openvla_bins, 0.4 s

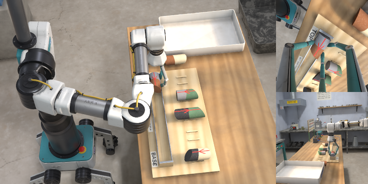R 88 -49 1733, 6 60 80, 99 -12 2, 46, tips 0 -37 199, 19 16 198, -22 15 198. Camera 2228, -6 -59 -80

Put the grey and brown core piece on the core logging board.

128 132 134 128 128 128 45 128 125 129 129 132 129 129 130 128
